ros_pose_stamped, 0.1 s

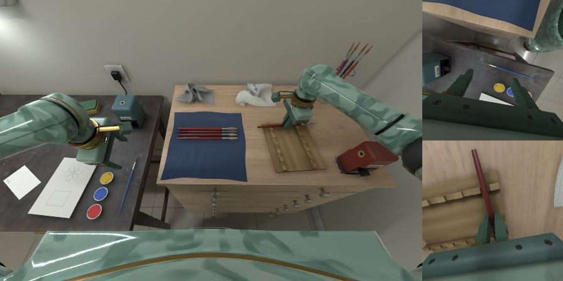R 523 -294 845, -1 0 -100, 100 8 -1, 10. L 365 279 913, 18 0 -98, -98 0 -18, 79. Base. Head 0 58. Camera 143 0 1339, 53 0 -85, 0 -100 0
right_pose: {position: {x: 0.5229, y: -0.2942, z: 0.8449}, orientation: {x: -0.679, y: -0.734, z: 0.001, w: 0.004}}
right_gripper: {position: 0.0101}
left_pose: {position: {x: 0.3647, y: 0.2793, z: 0.9129}, orientation: {x: -0.704, y: 0.705, z: -0.065, w: 0.065}}
left_gripper: {position: 0.0790}
base: {forward: 0.0000, left: 0.0000, turn_left: 0.000}
head: {pan: 0.001, tilt: 1.013}

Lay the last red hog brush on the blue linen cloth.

right_pose: {position: {x: 0.5233, y: -0.2932, z: 0.8573}, orientation: {x: -0.679, y: -0.734, z: 0.000, w: 0.004}}
right_gripper: {position: 0.0082}
left_pose: {position: {x: 0.3649, y: 0.2794, z: 0.9129}, orientation: {x: -0.704, y: 0.705, z: -0.065, w: 0.065}}
base: {forward: 0.0000, left: -0.0002, turn_left: 0.000}
